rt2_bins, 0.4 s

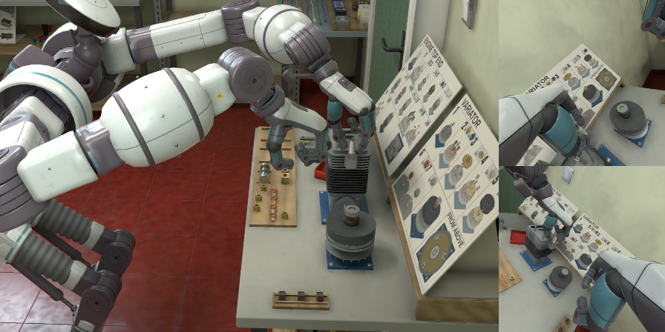R 719 -444 286, 0 0 -100, 94 34 0, 8, tips 24 38 133, 26 79 135, 8 54 93. L 849 -214 222, 9 -4 -100, -88 47 -10, 10, tips 21 -36 153, 23 -80 155, 9 -54 92. Base. Camera 686 -1513 896, -5 87 -49, 100 5 -1

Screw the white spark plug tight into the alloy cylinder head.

0 128 128 128 128 128 128 237 128 128 128 128 128 128 128 128 128 130 131 158 128 128 128 235 128 127 128 128 128 128 128 128 128 128 128 128
